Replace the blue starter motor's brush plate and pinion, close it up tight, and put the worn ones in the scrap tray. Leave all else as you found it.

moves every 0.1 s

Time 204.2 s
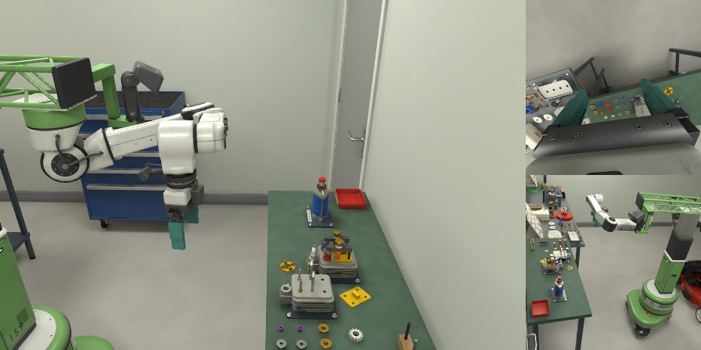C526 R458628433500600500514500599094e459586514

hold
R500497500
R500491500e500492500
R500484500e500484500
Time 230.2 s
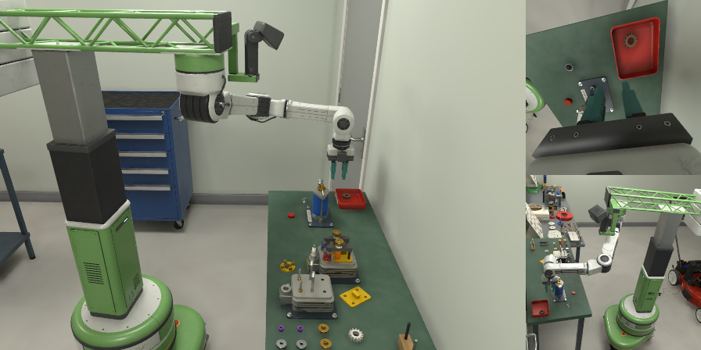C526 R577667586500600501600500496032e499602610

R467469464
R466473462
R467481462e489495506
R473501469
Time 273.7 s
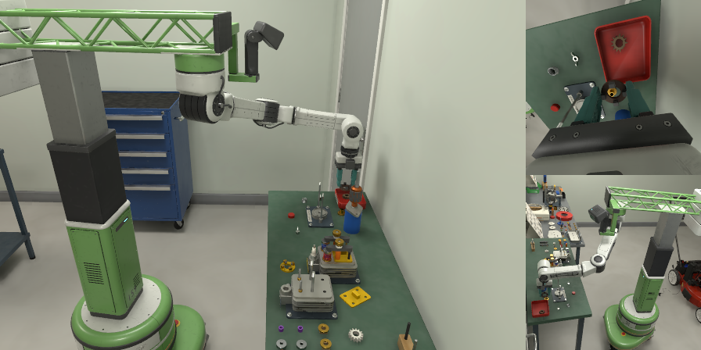C526 R588678589499600500600501496045e507606604

R523534517
R514528511e514507486
R506517505
hold
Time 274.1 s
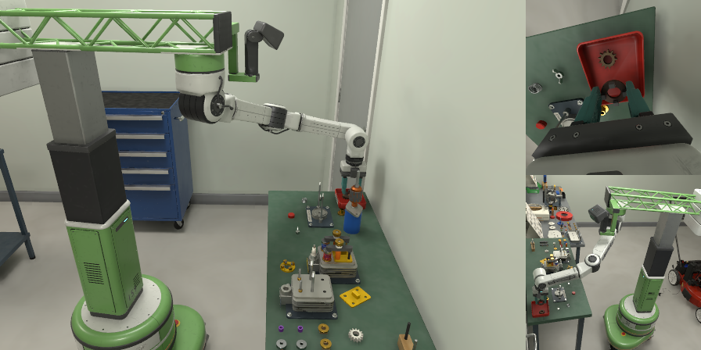C526 R594688593500600500600500496045e514609598

hold
hold
hold
R500508499
R500516499
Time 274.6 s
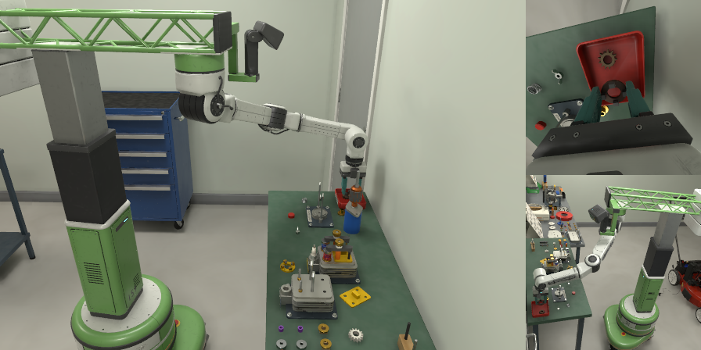C526 R594689592500600500600500496045e514610598

R500520499
R500518499
R500513499
R500508500500501500510
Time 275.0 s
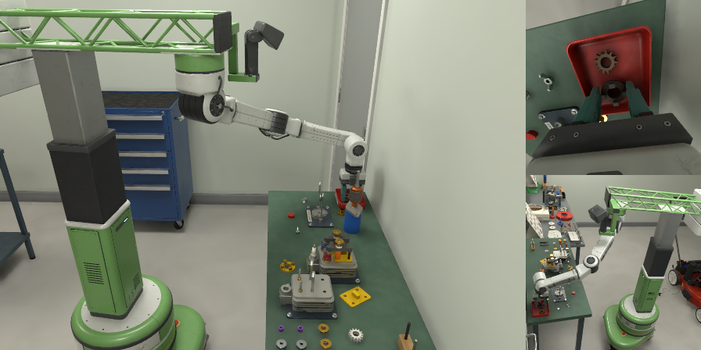C526 R594696592500600500600500496045e515614595

R499504500500500500507
hold
R500499500
hold
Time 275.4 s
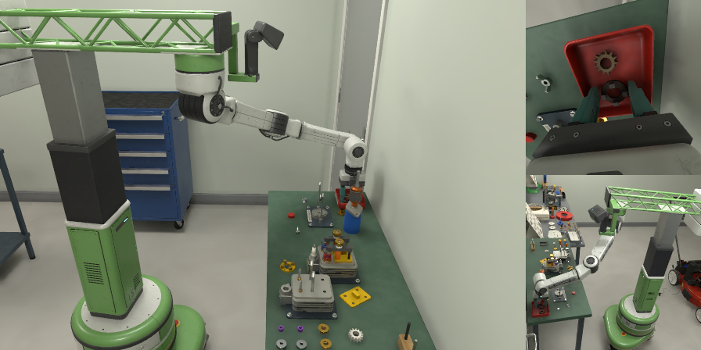C526 R594698592500600500600500496052e515614594

R500499500
hold
hold
R500489500
R500477499
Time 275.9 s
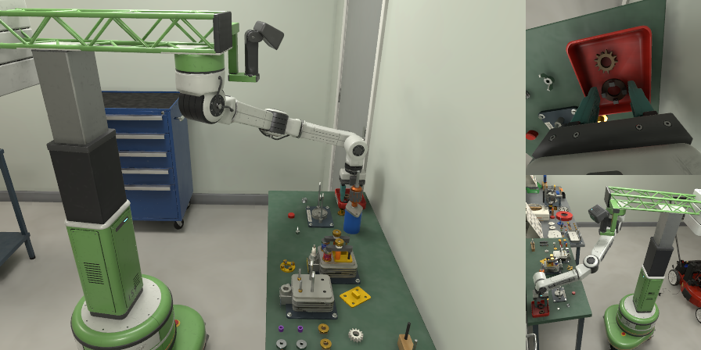C526 R594694592500600500600500496052e514614595

R499462499500499500500
R496451496500497500508e493476517
R491447489500496500500e490475519
R486452480500495500500e488479517
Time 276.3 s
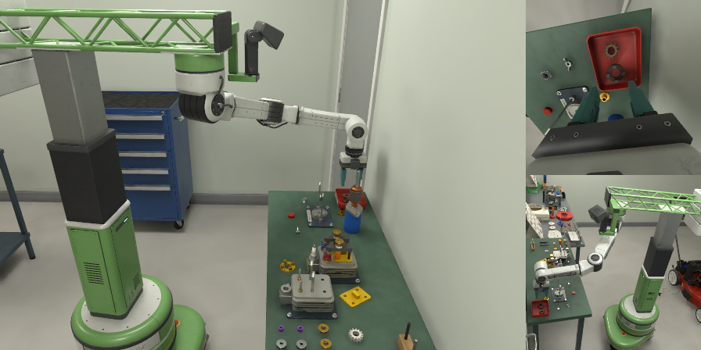C526 R591675589501600501600499501052e511605602

R479462470500495501500
R473472463500495501500
R469484458499495501500
R468492456499496500500e488504506
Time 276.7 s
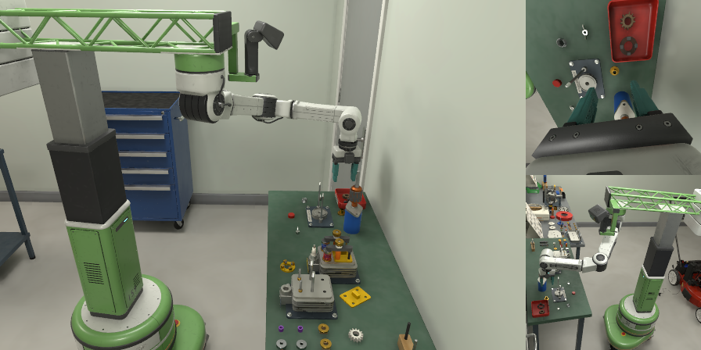C526 R580664573500600501600500508060e505602607

R467497454500496500500e492505503
R467499453500496501500e496507500
R467500453499496501500e499508498
R467500453499496501500e501510496
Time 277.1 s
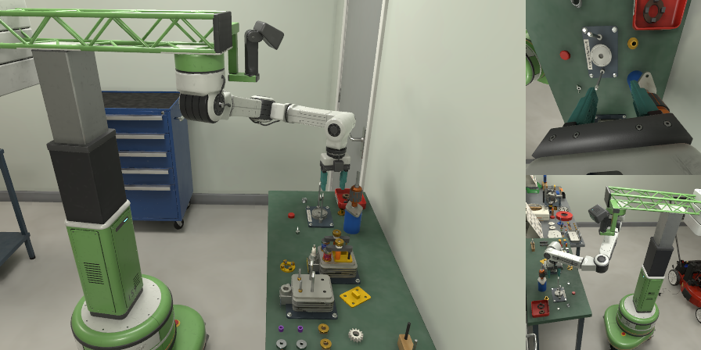C526 R565664554500600501599500514060e503604608

R467499454500496500500
R467499454500497500500
R467499454499497501500
R467499454499496501500
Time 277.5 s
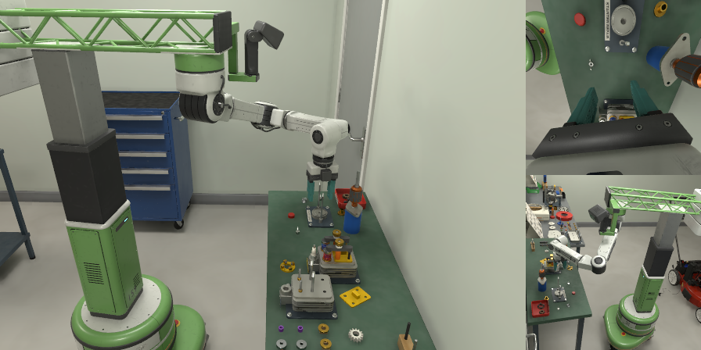C526 R551663534500600500598500519060e505609604

R468499455500496500500
R468499455500496500500e521508481
R467499454500496500500e529497479
R467501455500496501500e531498475
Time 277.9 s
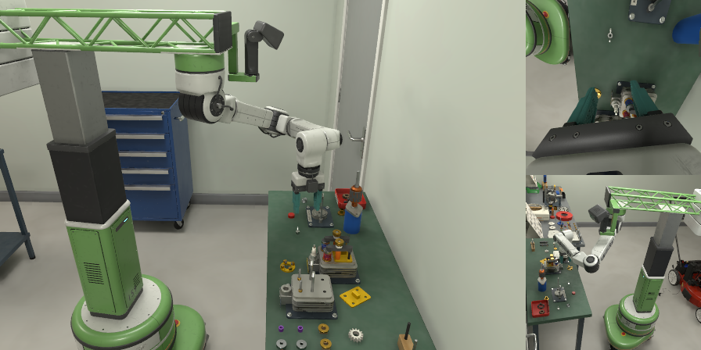C526 R537663515501600501597499525060e514612596

R468507456500496501500
R470515458500496500500e524513466
R474527463500496500500e520511470
R479539471499495500500e509518475
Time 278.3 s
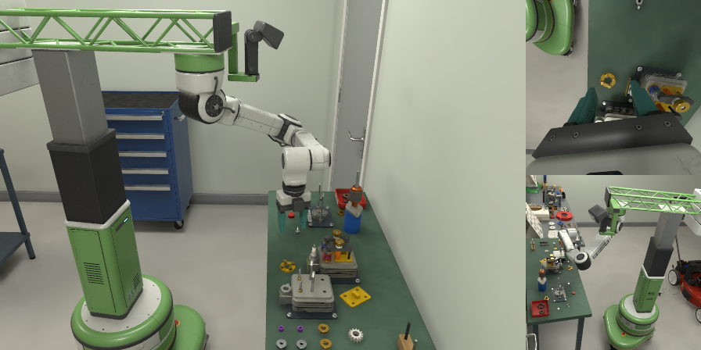C526 R525672499500600501595499531060e525616582

R486548481499495500500
R492550490499497500500
R497543496500498500500
R499533499500498500500
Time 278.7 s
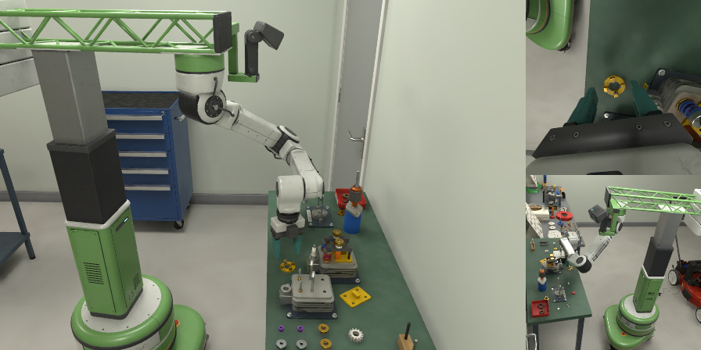C526 R522691495500600500594500535060e522626577

R500518500
hold
hold
hold
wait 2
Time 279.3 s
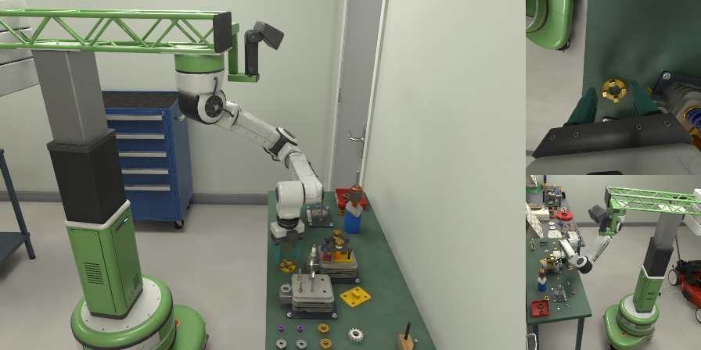C526 R522694495500600500593500536060e521628577

R501505498
R501510496500500500490
R501511496
R500509499
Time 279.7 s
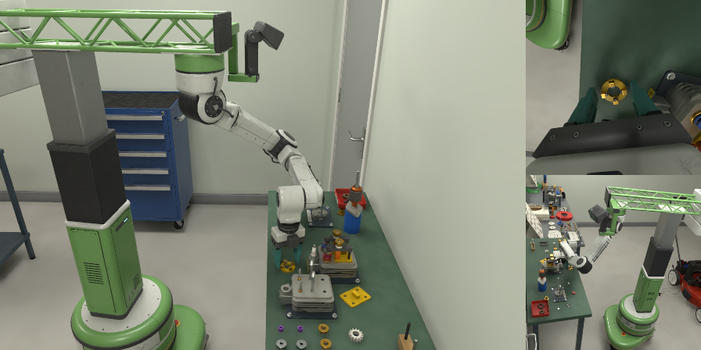C526 R523698493500600500593500536054e521629576

R500505500
hold
R500500500
R499500500500500500460
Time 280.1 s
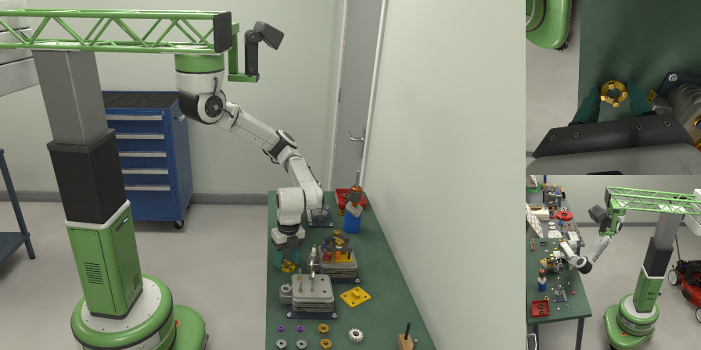C526 R523699494500600500593500536046e520630576

R499500500500500500460
R500499500500501500490
R500499500500501500490
R500500500500500500490
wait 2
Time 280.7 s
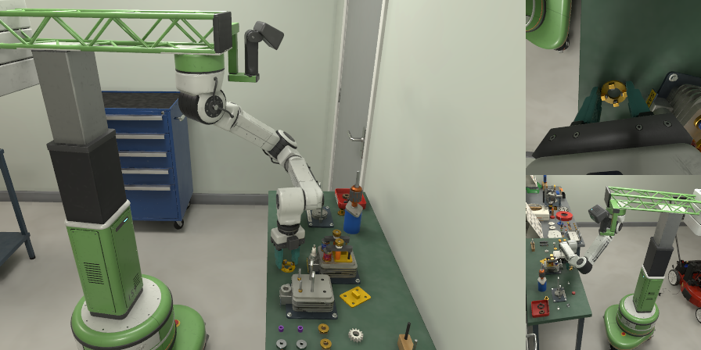C526 R523699494500600500593500536045e520630576

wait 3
R500496500
R501490501
R505480510500501500500
R510472522500502500500
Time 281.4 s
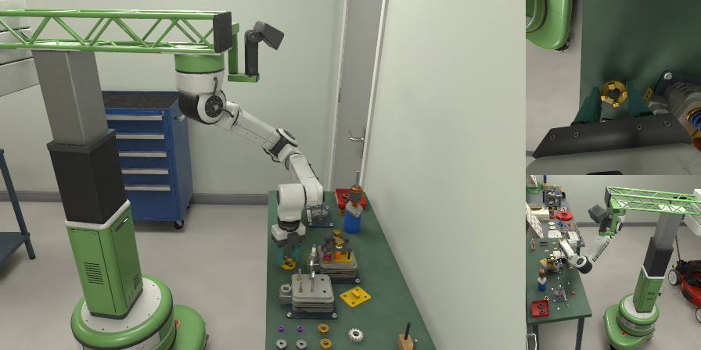C526 R523695495500600500594500535045e521628577

R515469532500504500500
R518470538500506500500
R520473541500506500500
R520475543500505500500e485465534
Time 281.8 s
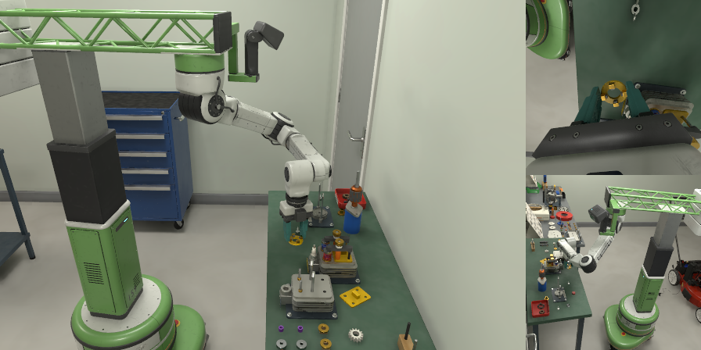C526 R531682510501600500596500528045e517615592

R520475543500505500500
R520475543500505500500
R521476542500505500500
R521476542500505500500
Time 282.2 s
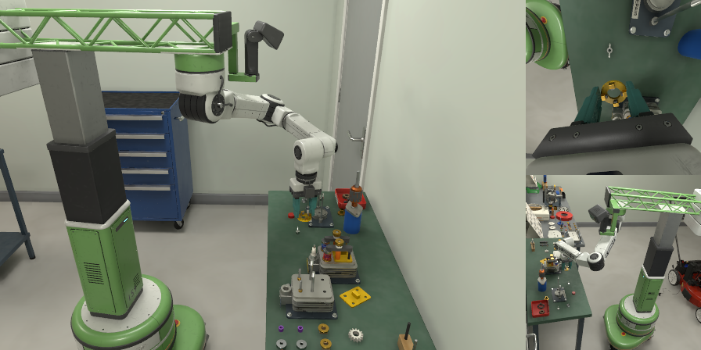C526 R540672528500600500598500521045e509601605

R520475543501505500500
R520475543501505500500
R521476543500505500500e478487514
R521479543500505500500e477497512
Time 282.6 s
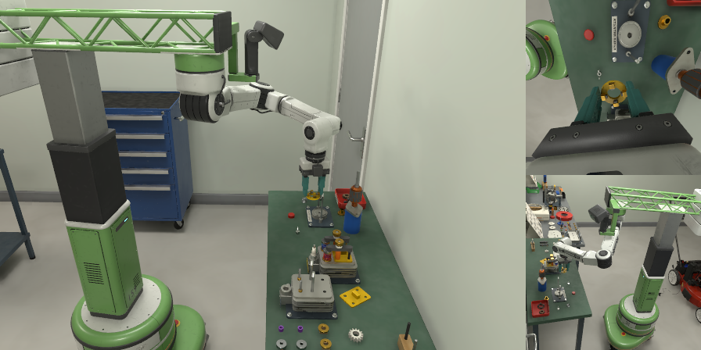C526 R549661547500600500599500513045e500592612

R521487545500505500500e481497509
R521497544500506500500e486495507
R517516537500507500500
R512535527500507500500
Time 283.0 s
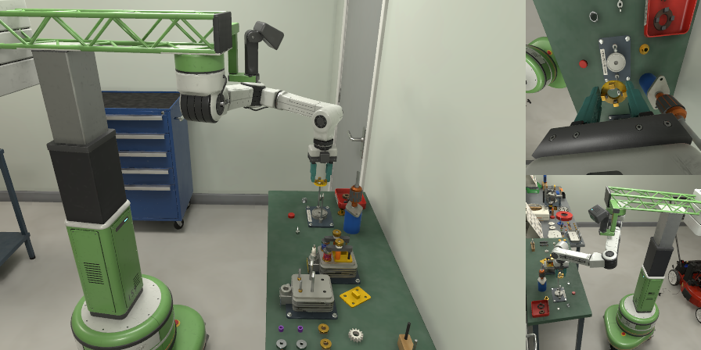C526 R557660565500600500600500505045e493592616

R507547514501506499500
R503550506501505499500
R500543501e501520494
R500531499500502500500
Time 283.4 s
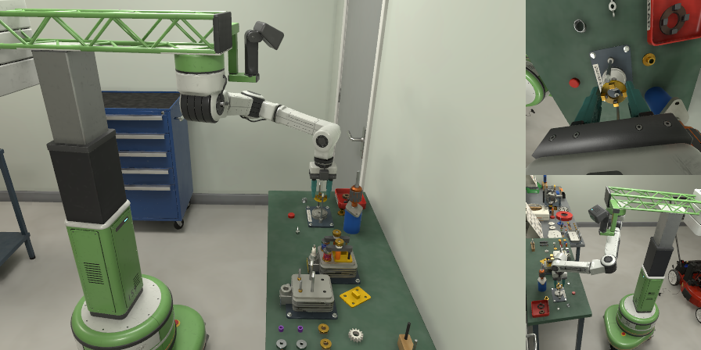C526 R559680569500600500600500498045e492602613

R500516499
hold
hold
hold
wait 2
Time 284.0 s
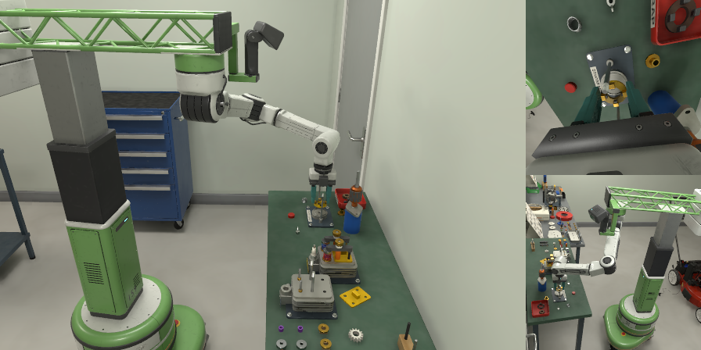C526 R559684569500600500600500497045e493604613

R500506500
R500512500
R500515500
R500515500
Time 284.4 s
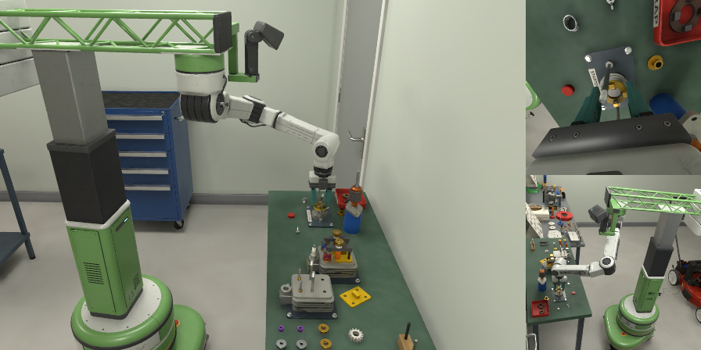C526 R559689569500600500600500497045e493607612

R500513499
R500511500
R499506500
hold
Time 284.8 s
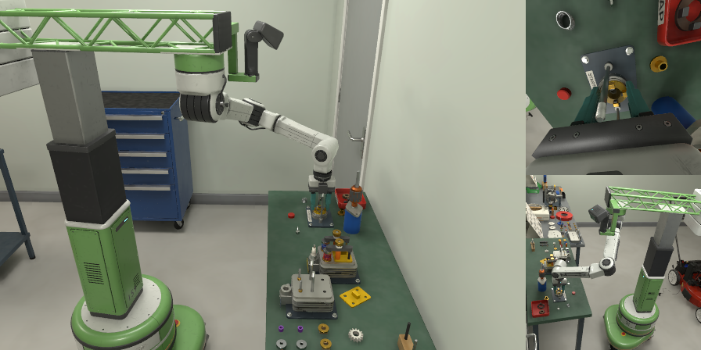C526 R559692568501600500600499496045e492609611

hold
R499501500
R499499500
R499501500
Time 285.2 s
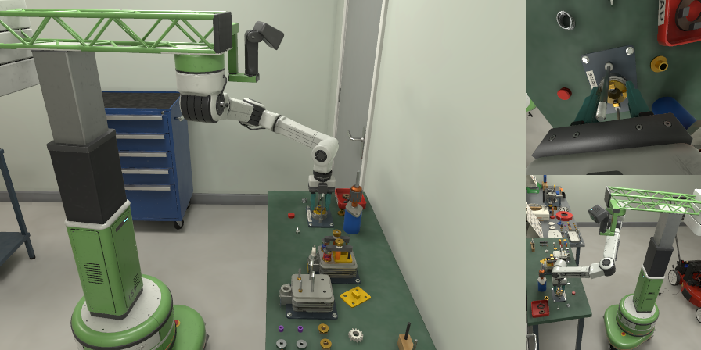C526 R559692568500600500600500496045e492609611

R499504500
R499504500
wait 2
R500501500500500500510
R500501500500500500509
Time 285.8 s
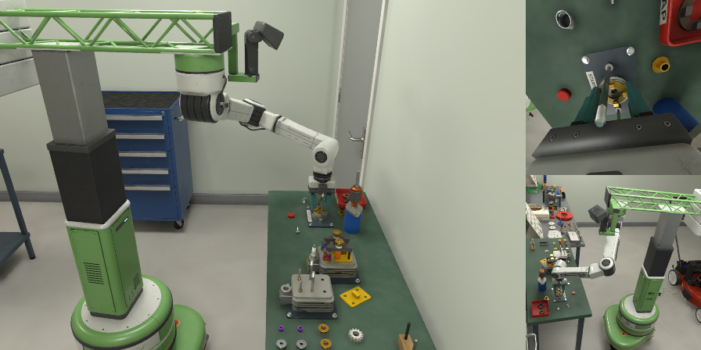C526 R559693568500600500600500496045e493609611

hold
hold
hold
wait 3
R499485500
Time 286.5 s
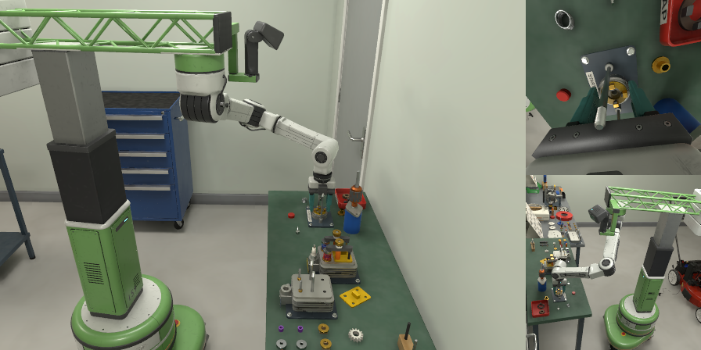C526 R559693569500600500600500496054e493609611

R500469500
R501457500e501475508
R502452498e503471508
R505449496
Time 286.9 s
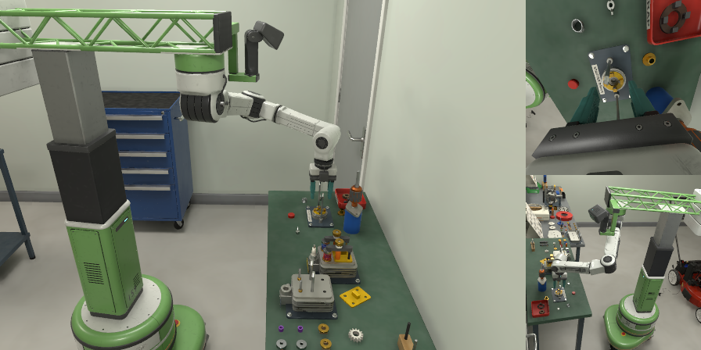C526 R560677568500600500600500497054e493600614

R508449493500500500474
R513450489
R517453485e520487493
R521456482e524495489
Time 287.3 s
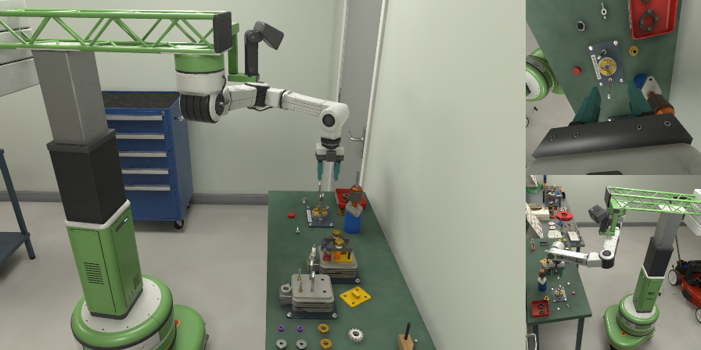C526 R565656564500600500600500497044e499591613

R525460479e528495486
R528463476e533493482
R530467474e535496478
R531473474e535498475
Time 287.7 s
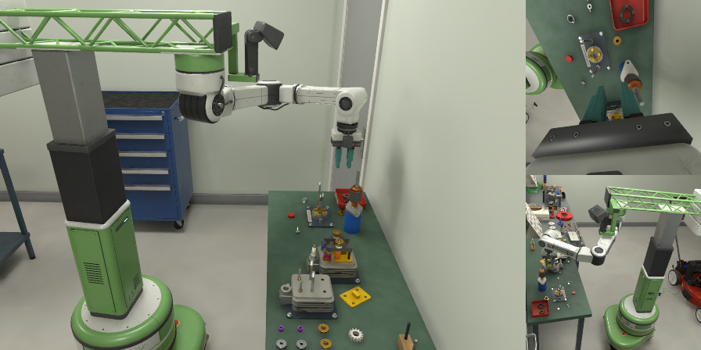C526 R576640554500600500600500497028e512589606

R530481475e533498474
R522496481e522496482
R513508489e512497490
R505508496e503502497
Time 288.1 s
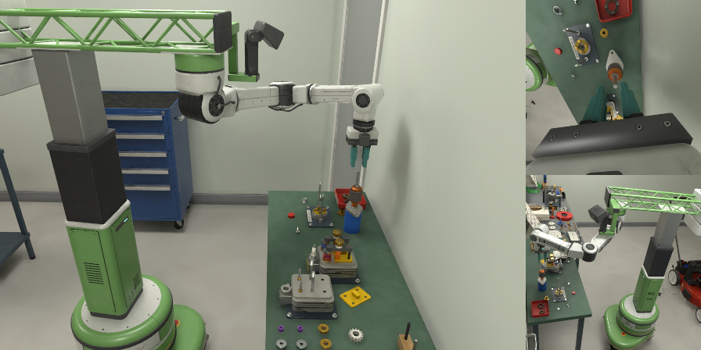C526 R586637546500600500600500497028e522588598

Re501501499
hold
hold
hold
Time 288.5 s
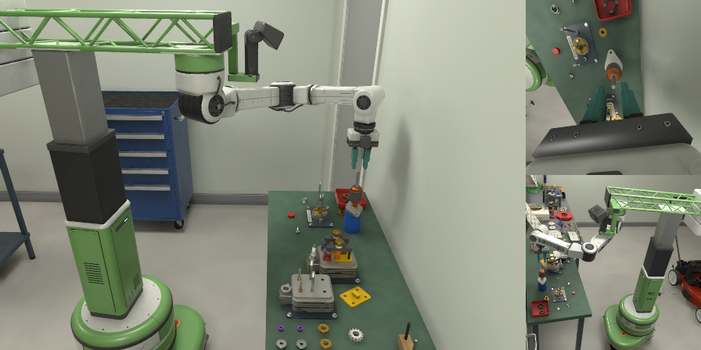C526 R586638546500600500600500497028e522588597

R500511500
R500520500500501500486
R500523500
R499518500500500500500
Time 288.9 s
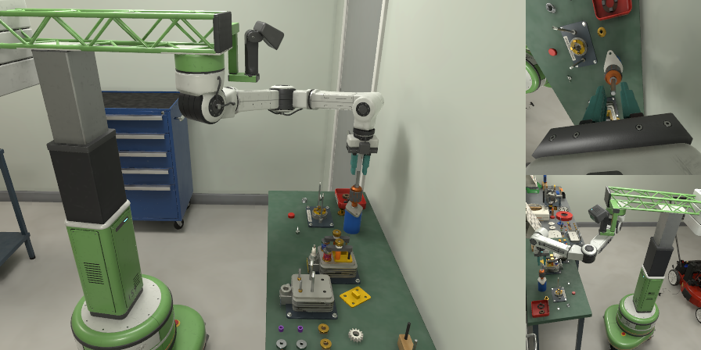C526 R586644546500600500600500496028e522592597

R500511500
hold
hold
R499499500500500500486
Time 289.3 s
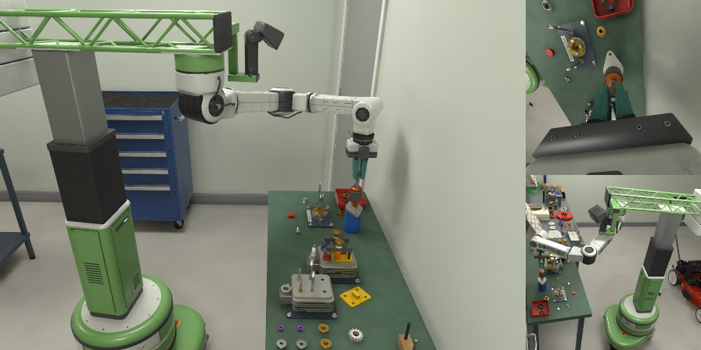C526 R586647546500600500600500496014e521594597

hold
hold
hold
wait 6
R499488500
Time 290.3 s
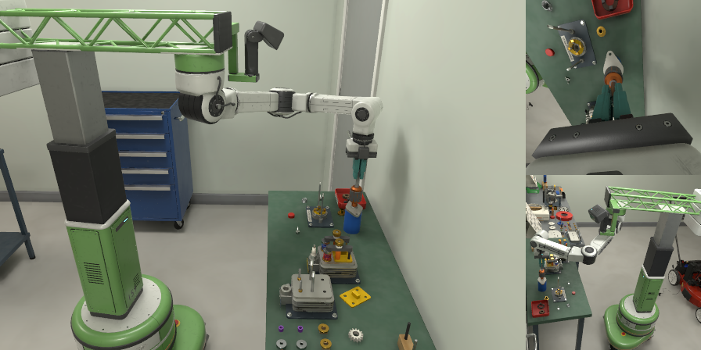C526 R586647546501600500600499496009e521594597

R498478501
R492477506
R484483513
R474493521e475498521
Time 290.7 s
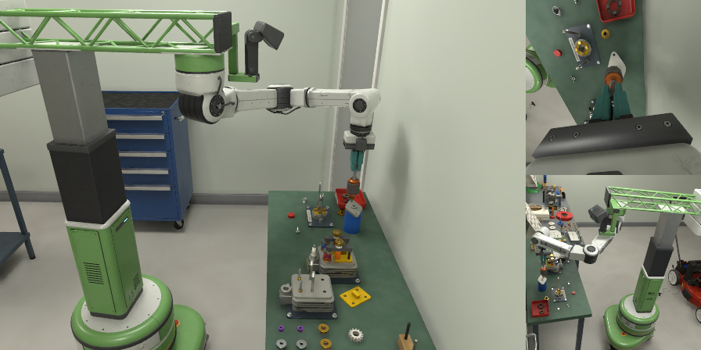C526 R583640548500600500600500496009e519591600

R466502526e467501525
R463510528e460509526
R464514527e460512522
R466521525e461514518
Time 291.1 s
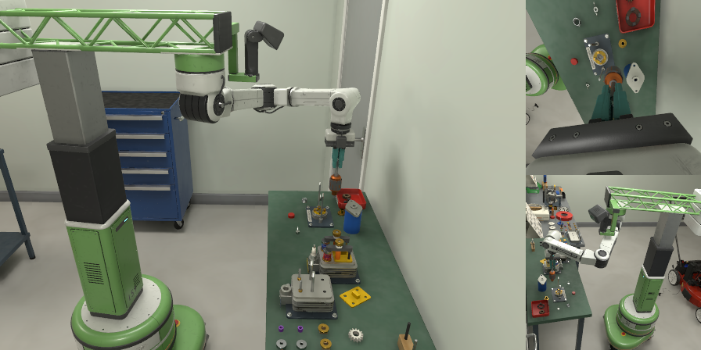C526 R568644560501600500600499496009e503594610

R471525522e465514514
R481525515e475513508
R490520507e486511503
R496511502e495507500
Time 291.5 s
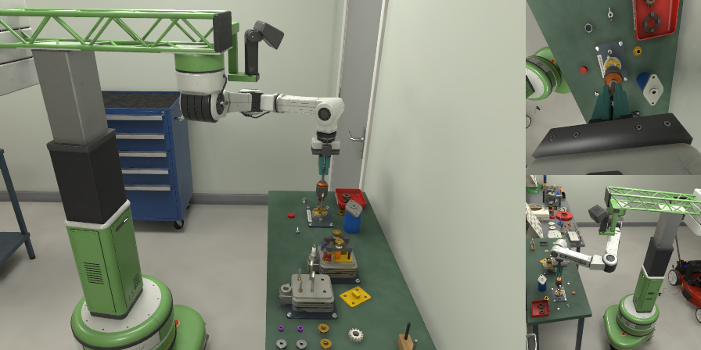C526 R559654567500600500600500496009e492599614

Re499502500
R500499500
hold
R500498500
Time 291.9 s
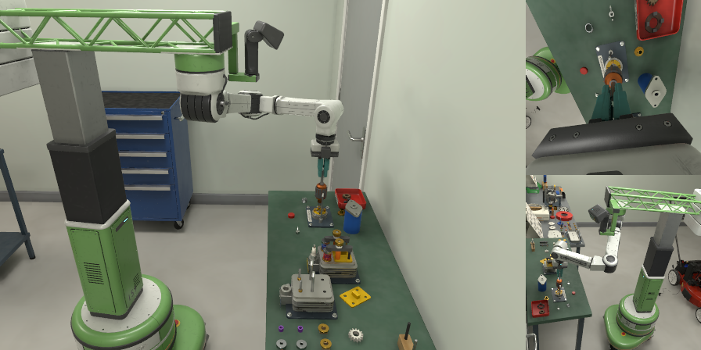C526 R559655567500600500600500496009e492600614

hold
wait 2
R500504500
R500511500
R500514500
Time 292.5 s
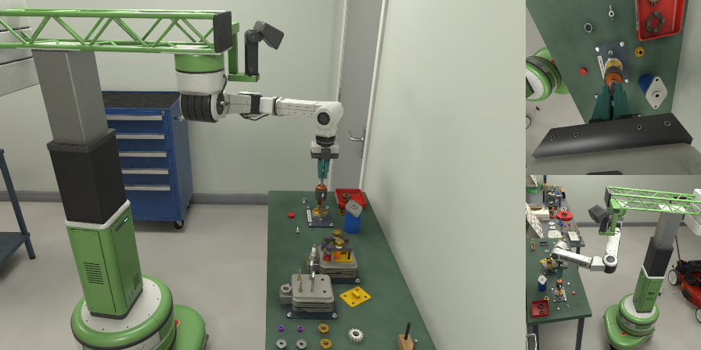C526 R559658567500600500600500496009e491602614

R499513500
R499511500
R500508500
R500508499
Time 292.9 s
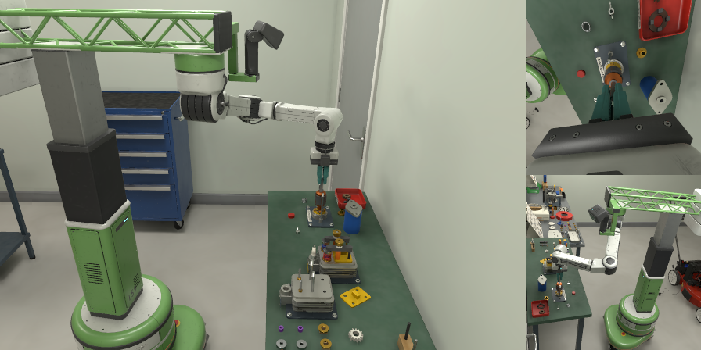C526 R559663567500600500600500496009e491605613

R500509499
R500506500
hold
hold
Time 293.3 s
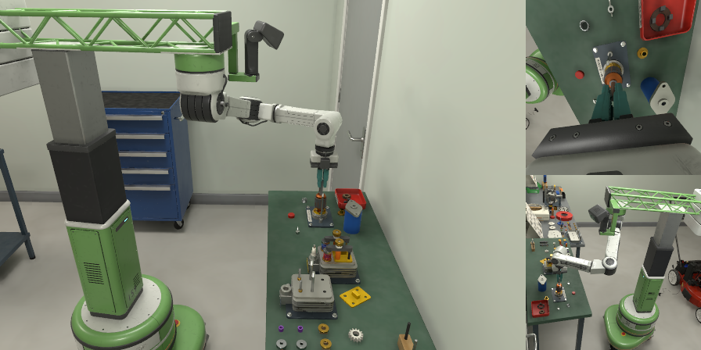C526 R559666567500600500600500496009e491606613

R499500500500500500511
hold
hold
hold
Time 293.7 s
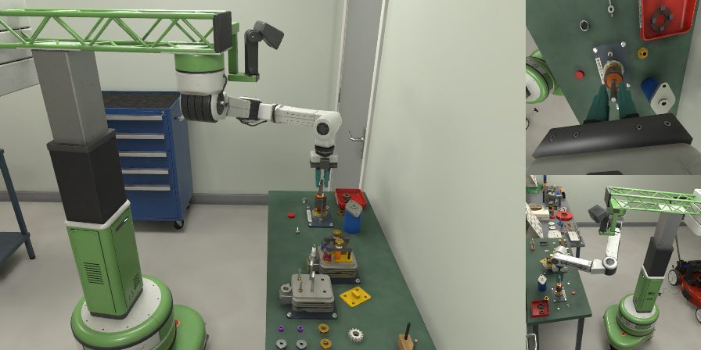C526 R559666567500600500600500496020e490606613

hold
hold
R500494500
R500488500
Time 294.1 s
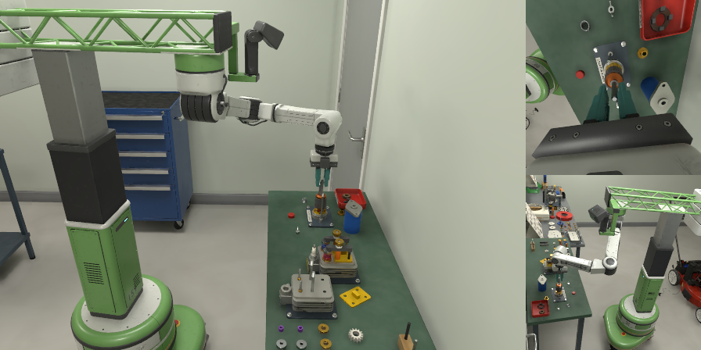C526 R559665567500600500600500496020e490606613

R500482500
R501479499500500500540e504486503
R507482494500500500540
R514488489500500500540
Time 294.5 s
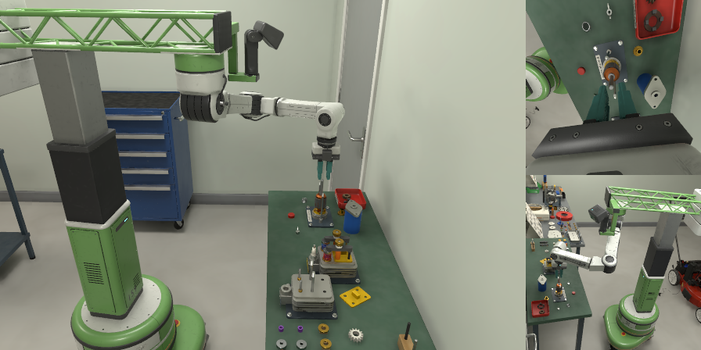C526 R561657565500600500600500496020e493601613

R521498484500500500540
R525505481500500500540
R527510479500500500540
R526511480500500500540
